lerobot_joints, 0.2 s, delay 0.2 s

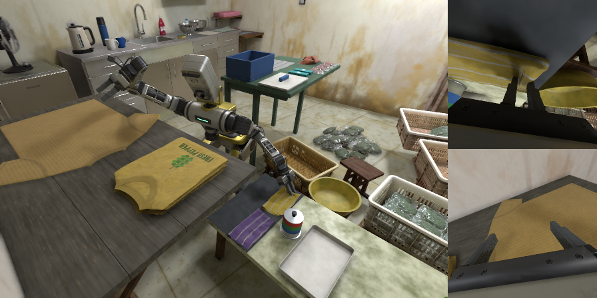R joints 130 33 -77 86 60 -106 -120, 515 -227 640, 81 -35 -46, -39 -92 1, 110. L joints -56 -11 61 126 26 -54 30, -9 540 20, 12 56 -82, -98 21 0, 20. Torso joints 5. Base. Camera 1018 773 1003, -68 -47 -56, -56 83 -2
{"right_j1.pos": 130.3, "right_j2.pos": 32.8, "right_j3.pos": -77.5, "right_j4.pos": 86.5, "right_j5.pos": 60.1, "right_j6.pos": -106.3, "right_j7.pos": -119.5, "right_grip.pos": 100, "left_j1.pos": -56.4, "left_j2.pos": -10.7, "left_j3.pos": 61.3, "left_j4.pos": 126.1, "left_j5.pos": 26.4, "left_j6.pos": -54.4, "left_j7.pos": 30.0, "left_grip.pos": 18, "t1.pos": 5.4, "forward.pos": 0.0, "left.pos": 0.0, "turn_left.pos": 0.0}

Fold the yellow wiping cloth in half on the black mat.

{"right_j1.pos": 130.4, "right_j2.pos": 32.6, "right_j3.pos": -77.5, "right_j4.pos": 86.2, "right_j5.pos": 60.1, "right_j6.pos": -106.3, "right_j7.pos": -119.7, "right_grip.pos": 100, "left_j1.pos": -55.6, "left_j2.pos": -10.3, "left_j3.pos": 60.2, "left_j4.pos": 126.6, "left_j5.pos": 24.6, "left_j6.pos": -55.3, "left_j7.pos": 31.4, "left_grip.pos": 5, "t1.pos": 4.6, "forward.pos": 0.0, "left.pos": 0.0, "turn_left.pos": 0.0}
